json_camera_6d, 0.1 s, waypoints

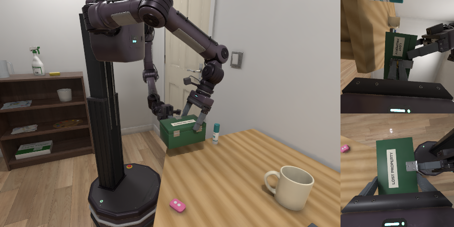R 78 33 753, -41 89 19, -38 -35 86, 100. L 22 48 813, 39 35 -85, 2 -93 -38, 4. Camera 1233, 2 -93 -36
{"right": {"position": [0.078, 0.033, 0.753], "rotation": [-0.831, -0.279, -0.482, -0.378, -0.352, 0.856], "gripper": 0.100}, "left": {"position": [0.022, 0.048, 0.813], "rotation": [0.919, -0.135, 0.369, 0.017, -0.925, -0.379], "gripper": 0.004}}

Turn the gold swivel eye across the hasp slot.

{"right": {"position": [0.077, 0.034, 0.753], "rotation": [-0.826, -0.279, -0.490, -0.391, -0.342, 0.854], "gripper": 0.088}, "left": {"position": [0.023, 0.048, 0.813], "rotation": [0.918, -0.115, 0.378, 0.035, -0.929, -0.369], "gripper": 0.018}}
